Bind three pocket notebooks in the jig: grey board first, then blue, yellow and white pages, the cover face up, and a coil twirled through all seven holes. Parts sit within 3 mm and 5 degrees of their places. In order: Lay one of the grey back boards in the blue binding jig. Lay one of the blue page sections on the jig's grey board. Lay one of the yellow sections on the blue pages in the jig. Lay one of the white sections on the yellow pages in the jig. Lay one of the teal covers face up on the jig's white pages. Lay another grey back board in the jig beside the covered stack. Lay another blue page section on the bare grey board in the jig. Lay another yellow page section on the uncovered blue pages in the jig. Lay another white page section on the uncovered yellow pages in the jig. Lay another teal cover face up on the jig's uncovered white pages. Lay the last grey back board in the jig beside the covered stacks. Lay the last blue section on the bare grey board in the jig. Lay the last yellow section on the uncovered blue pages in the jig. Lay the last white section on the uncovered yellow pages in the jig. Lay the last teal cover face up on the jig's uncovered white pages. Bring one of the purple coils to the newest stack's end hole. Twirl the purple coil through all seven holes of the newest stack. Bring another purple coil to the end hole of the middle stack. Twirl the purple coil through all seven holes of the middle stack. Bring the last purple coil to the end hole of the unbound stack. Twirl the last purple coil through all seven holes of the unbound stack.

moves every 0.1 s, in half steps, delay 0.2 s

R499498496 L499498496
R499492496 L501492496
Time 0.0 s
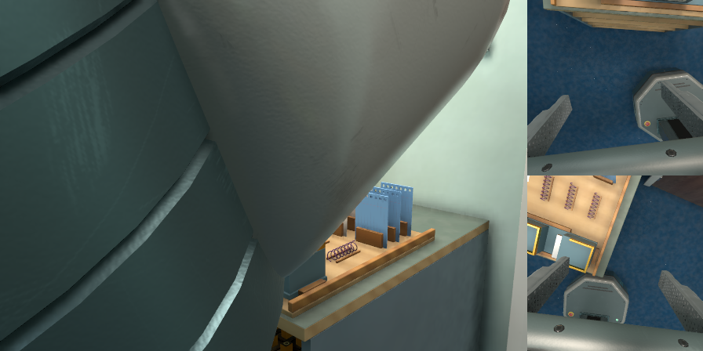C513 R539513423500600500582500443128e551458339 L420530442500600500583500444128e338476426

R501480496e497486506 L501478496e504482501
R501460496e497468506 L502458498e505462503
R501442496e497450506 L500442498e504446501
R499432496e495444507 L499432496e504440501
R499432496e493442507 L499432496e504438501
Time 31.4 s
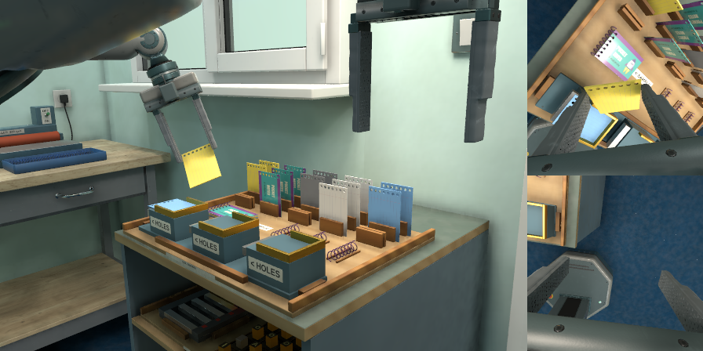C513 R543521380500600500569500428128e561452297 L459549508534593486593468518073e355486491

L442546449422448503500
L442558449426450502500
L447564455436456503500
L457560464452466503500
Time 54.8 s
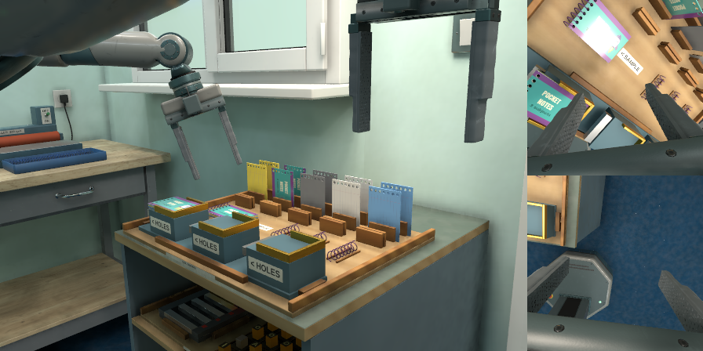C513 R543521380500600500569500428128e561451297 L479555496531595501595469499085e375483494

L625500515580560495500e613494488
Re501500504 L626506519580558495500e609502487
L625512525578556495500
L621518528572554496500
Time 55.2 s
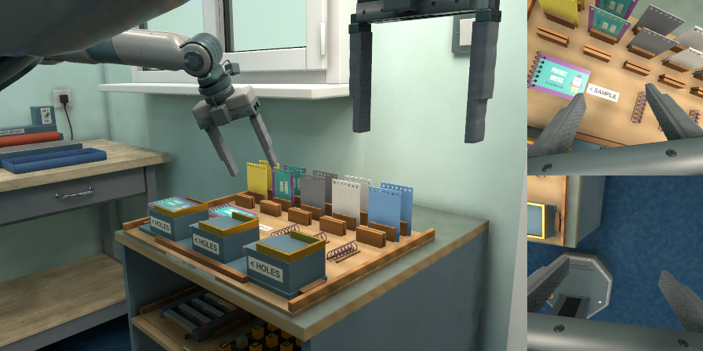C513 R543521380500600500569500428128e561452297 L499555498538588530587477456085e393482493

L597528531554540497500
L569534529532524498500
L538526523
hold
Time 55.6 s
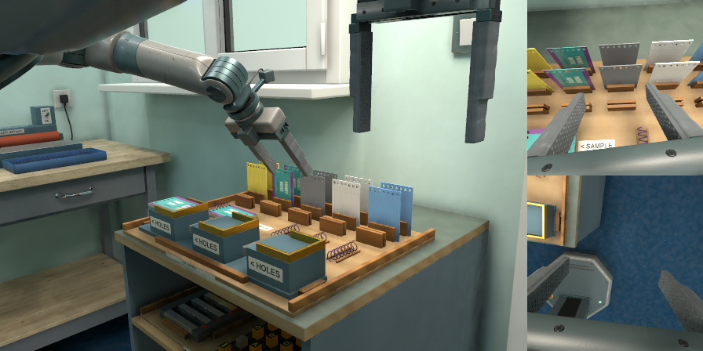C513 R543521380500600500569500428128e561451297 L518558503550573547571498429085e405486490

hold
hold
hold
hold
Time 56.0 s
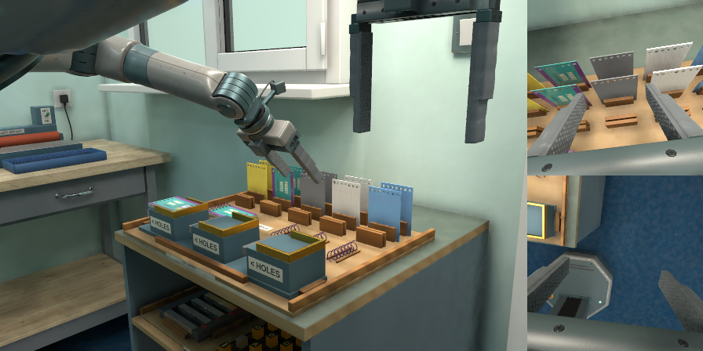C513 R543521380500600500569500428128e561451297 L521561505551571549569500427085e407488490

hold
hold
L496500499
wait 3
L505506503
L512514511e520508495
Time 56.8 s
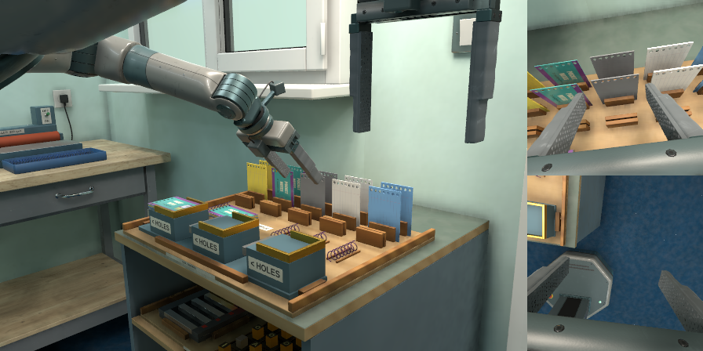C513 R543521380500600500569500428128e561451297 L521562505551571549569500427085e407488490

L518524516e525512492
L523530517502500500500
L523528517
L518524516
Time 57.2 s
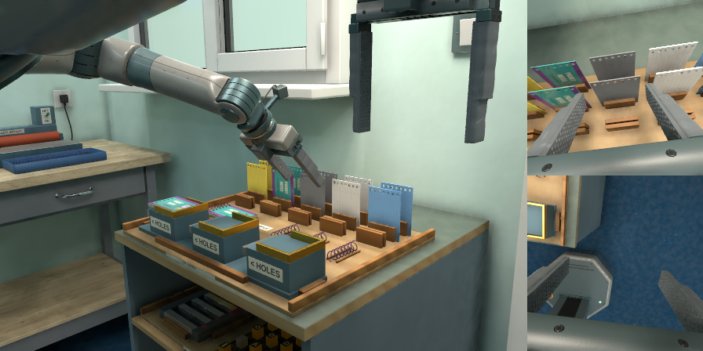C513 R543521380500600500569500428128e561451297 L523565507551571549569500427085e409490489

L512514511
L505508503
hold
hold
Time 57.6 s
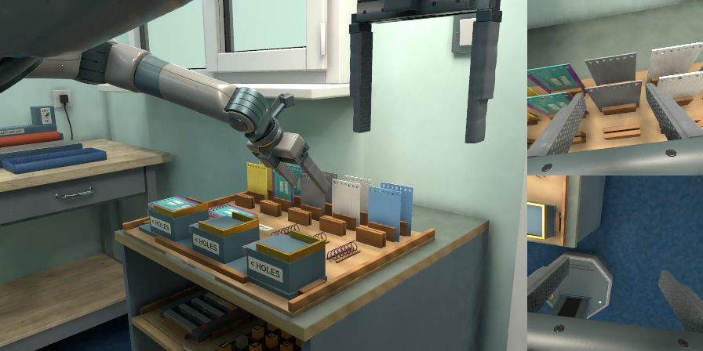C513 R543521380500600500569500428128e561451297 L526568509551570549569501428085e412492489

hold
L498498500500500500486
hold
hold
hold
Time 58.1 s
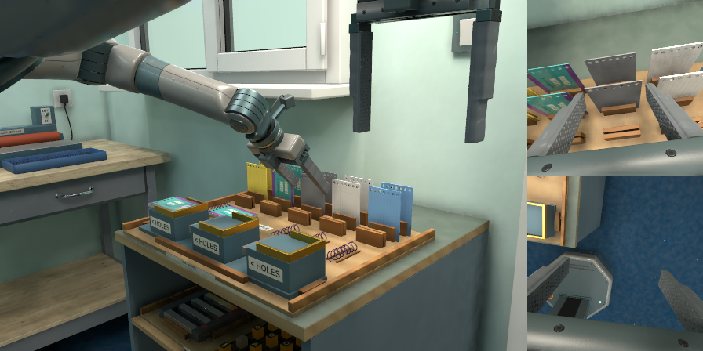C513 R543521380500600500569500428128e561451297 L526569509551570549569501428073e412492489

L498494498
L498478498
L498456498
L498434498e498460500
L493422493496496501500
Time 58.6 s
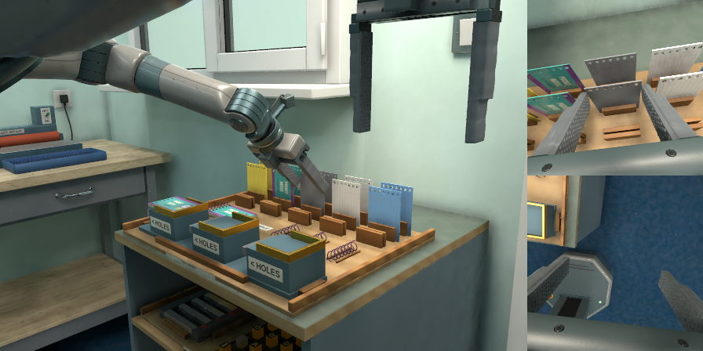C513 R543521380500600500569500428128e561451297 L526567509551570549569501427073e412491489

L474420473482486500500
L448428449464474501500
L424440430446462501500e459458510
L410452418432454503500e451466511
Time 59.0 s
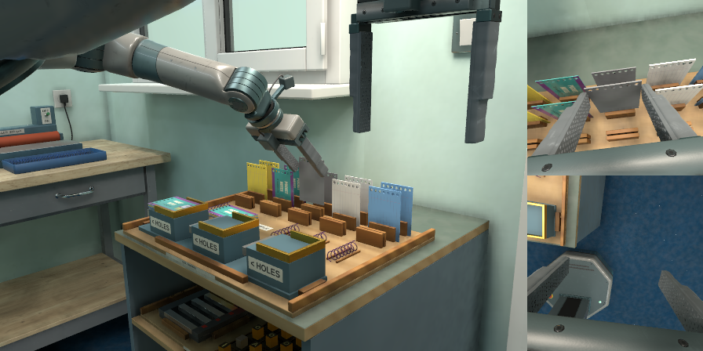C513 R543521380500600500569500428128e561451297 L524556507549573548572497430073e409483489

L408466416426448502500e449478511
L410478418422446503500e445490512
L413490425420446503500
L418498431420446505500
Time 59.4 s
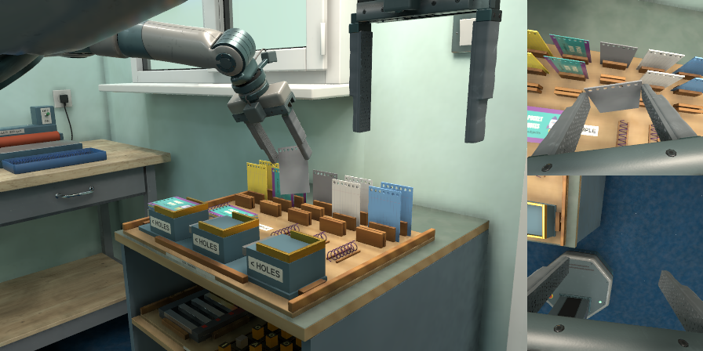C513 R543521380500600500569500428128e561451297 L511548495539587530586476455073e400478491

L420504436420444505500
L421510438420444505500
L421516440420444503500
Re501502504 L421524442420444503500e410552508
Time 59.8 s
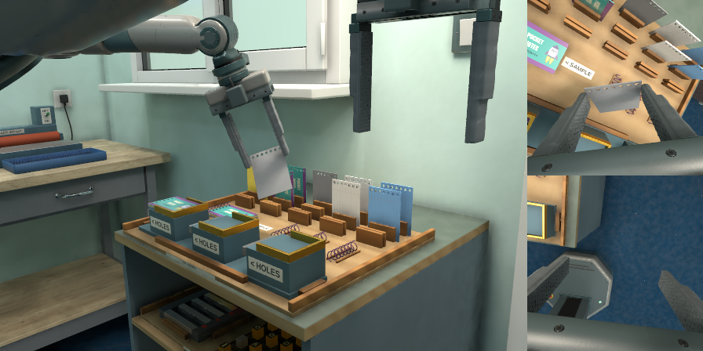C513 R543521380500600500569500428128e561451297 L498548484533594501594467496073e390482493

L422532444420444503500e402556504
L422540446420446503500
L420552448424448503500
L422562450430452502500
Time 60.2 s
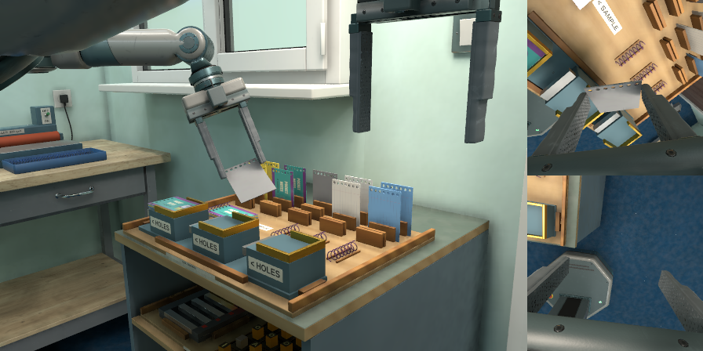C513 R543521380500600500569500428128e561451297 L486553475537588471589475538073e374490494

L434562459444462502500
L449554469462472501500
L471534482478484501500
L486518490
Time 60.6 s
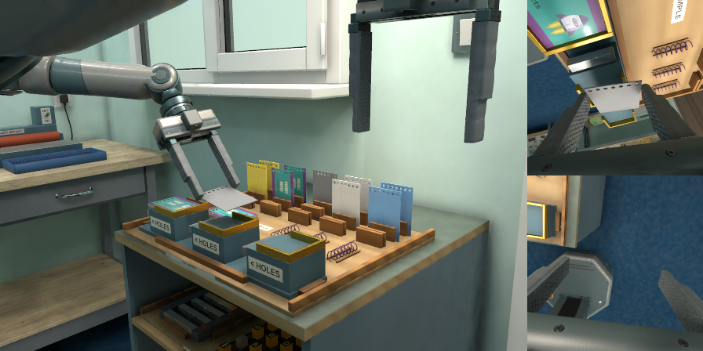C513 R543521380500600500569500428128e561451297 L475562468546574451576495565073e358500492

hold
hold
hold
hold
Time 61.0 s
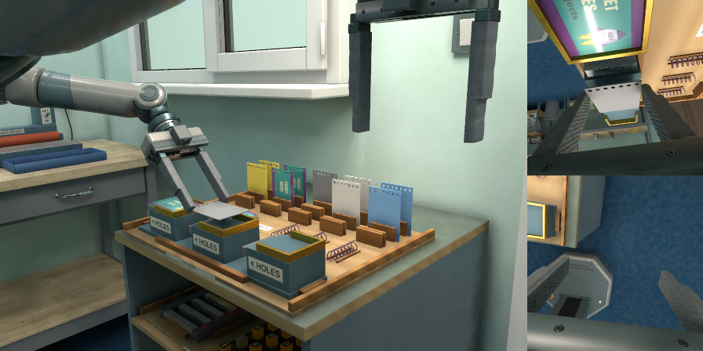C513 R543521380500600500569500428128e561451297 L472566466549571449573500569073e356502491

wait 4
L501502496505502503500
L501506494509502507500
L505510491509502507500
L507514489507500505500
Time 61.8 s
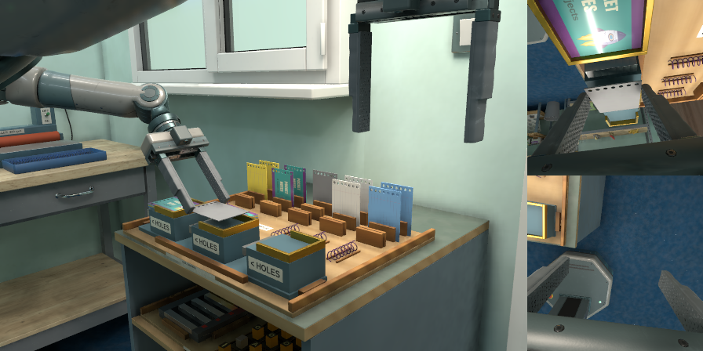C513 R543521380500600500569500428128e561451297 L472566466547572449573500568073e357502491

L508516487
L508518487
L509516489
L507512491
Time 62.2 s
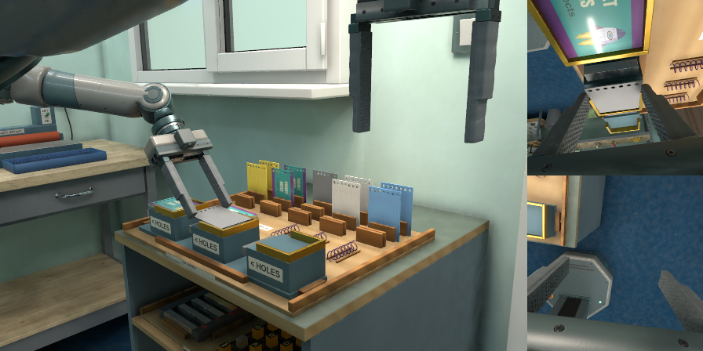C513 R543521380500600500569500428128e561451297 L474569465545575451573500568073e359502492

hold
hold
hold
hold
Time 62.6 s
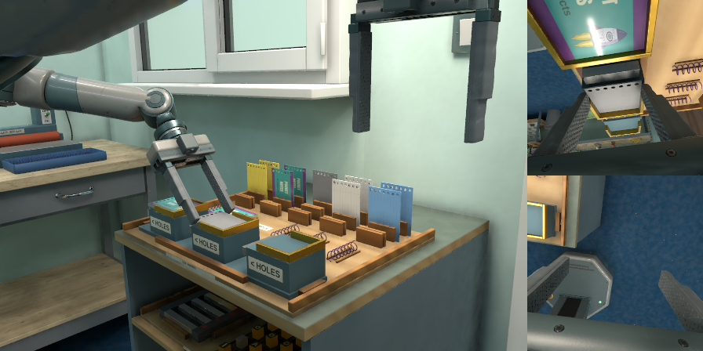C513 R543521380500600500569500428128e561451297 L475571464545575452573500568073e360503492

L499498496500500500512
hold
hold
hold
L498486500
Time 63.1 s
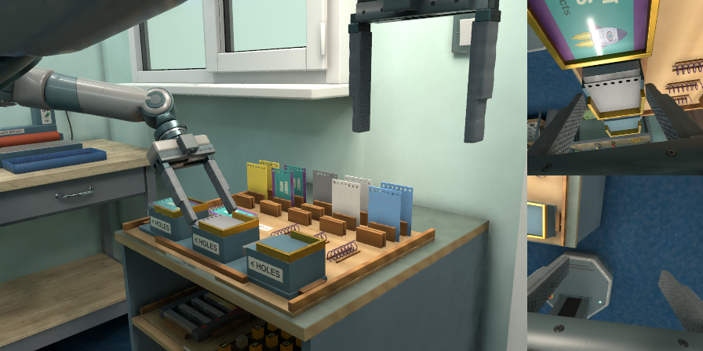C513 R543521380500600500569500428128e561451297 L475571463545575452573500568085e361503492

L494466503e500482502
L505438505508506499500e509466505
L523416505520516499500
L553418501538530499500
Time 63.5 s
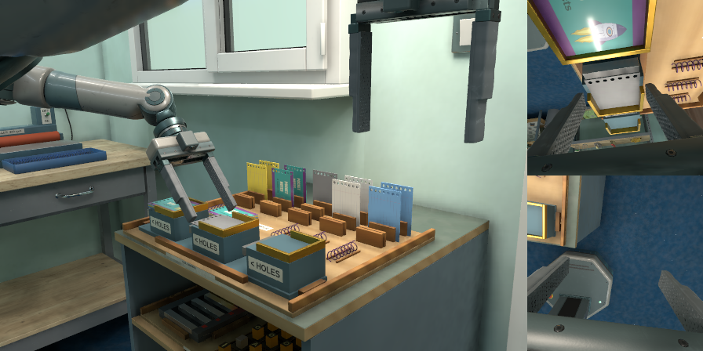C513 R543521380500600500569500428128e561451297 L474567464545575452573499568085e360500492

L584442496556542498500
L606468491570550498500
L618484490576556497500
L622488491578558497500e675438484
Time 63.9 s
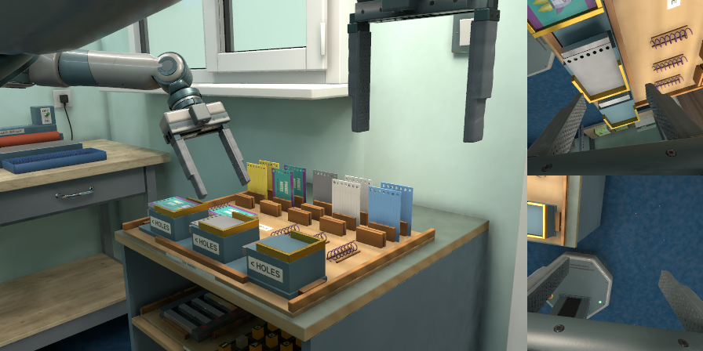C513 R543521380500600500569500428128e561451297 L485557464537586464585484550085e375492494

L622488493578558497500
L624488493580558495500
L624490495580558495500
L629492498580558495500
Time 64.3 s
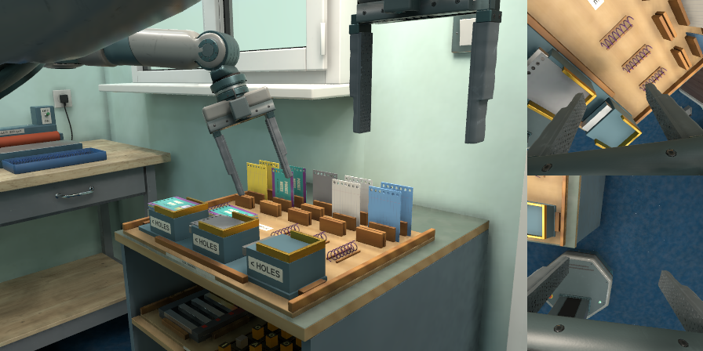C513 R543521380500600500569500428128e561452297 L505555463531595493595470509085e402482491

L632494502578558495500e645466437
L632498506578558497500e640472430
L631502510580558497500e629484428
L631510514578558495500e615502429
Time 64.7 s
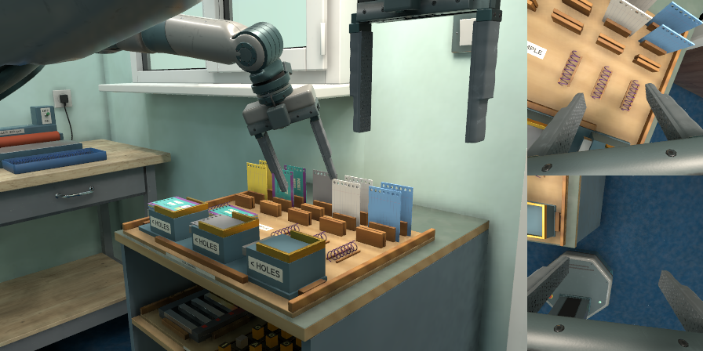C513 R543521380500600500569500428128e561451297 L526555464535591523590474466085e426476482

L630518520576558495500e604516431
L614526524564548495500e583528442
L586534526542532496500
L552532523522516497500
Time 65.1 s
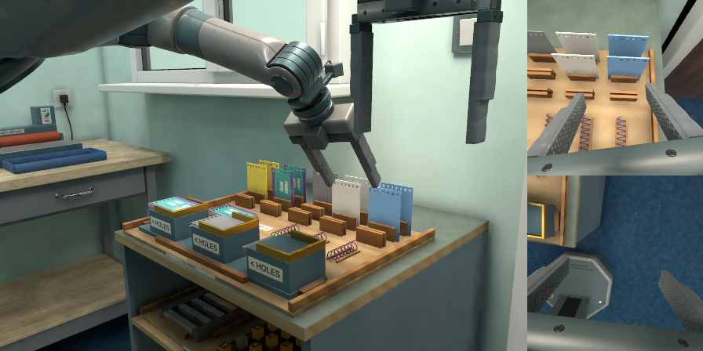C513 R543521380500600500569500428128e561451297 L547557467547576545574494433085e443476471

L525522517
hold
L499502504
hold
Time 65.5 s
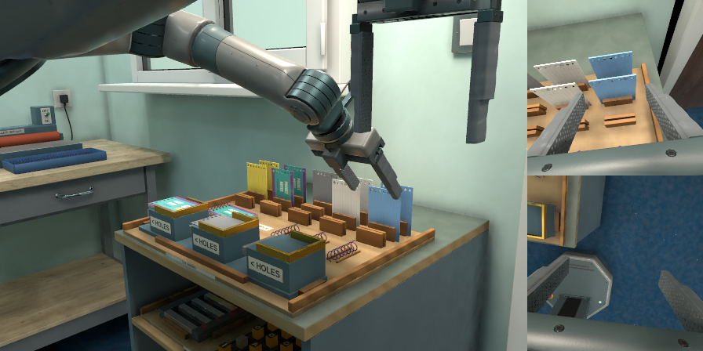C513 R543521380500600500569500428128e561451297 L555561470551571549569500428085e448480468

L496498501500500500500
L498500500
L503508506
L508516511
L513526518
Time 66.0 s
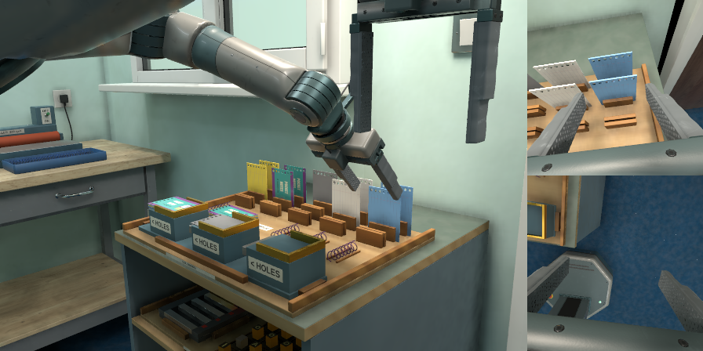C513 R543521380500600500569500428128e561451297 L555561470551571549569500427085e448481468

L517530522
L517532520
L517526518500500498500
L510516513
